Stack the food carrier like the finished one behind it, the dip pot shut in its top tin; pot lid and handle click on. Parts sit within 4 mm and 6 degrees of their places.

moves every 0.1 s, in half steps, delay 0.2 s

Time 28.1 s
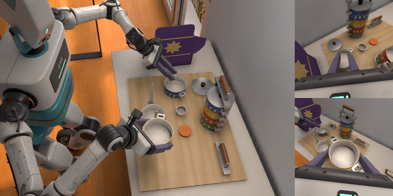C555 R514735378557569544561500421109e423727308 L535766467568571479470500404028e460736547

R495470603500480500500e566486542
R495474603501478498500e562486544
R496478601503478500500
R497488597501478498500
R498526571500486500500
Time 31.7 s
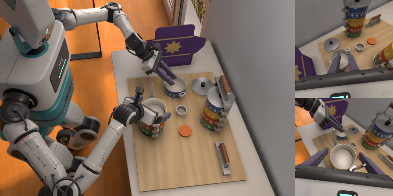C555 R512756419542569559582500442128e441739324 L535771461567571479470500404028e462739544

R502424501 L497510487
R504426498500500500460
R516434484500500500460
R529450472499500502460
R551482452499500502460
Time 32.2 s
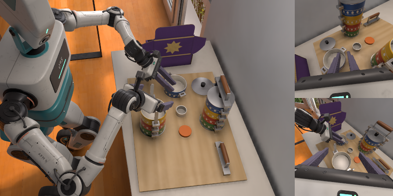C555 R513736418542569559582500442128e447730326 L534774457568571479470500404028e464742540

R565514435497500500462
R569534424496502502500
R567536420496502502500
R562538419496502502500
R557540417496502502500
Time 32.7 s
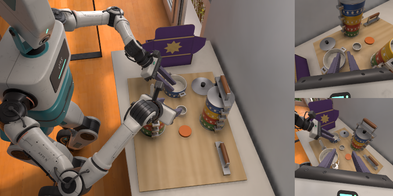C555 R528736402540571557582501442067e448726327 L534774457568571479470500404028e464742540

R548544415496502502500
R539550416496502502500
R525564432
R513578456
R505570478
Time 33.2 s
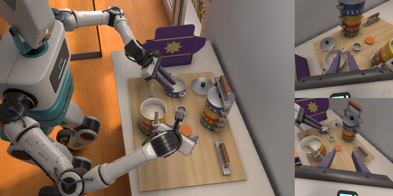C555 R541748380539574555581501442067e448728327 L534774457568571479470500404028e464742540

R501552493
R500526500497500500500
hold
hold
R500500500
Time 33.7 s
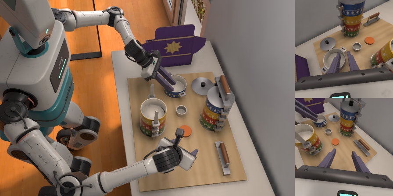C555 R543762376539574554581500442067e445734326 L534774457568571479470500404028e464742540

L501502498
L507518498
L511536496
L514546496
L514548496
L512542495
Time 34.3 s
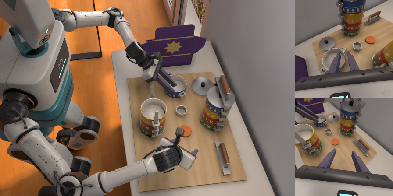C555 R543762376539574554581500441067e445734326 L536778456567571479470500404028e463743539

L509536495
L507522498
hold
hold
L499498502500500500472
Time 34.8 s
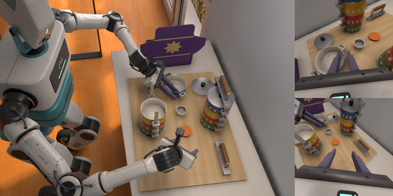C555 R543762376539574554581500441067e446734326 L539788455567571479470500404028e462748537

hold
hold
hold
hold
hold
hold
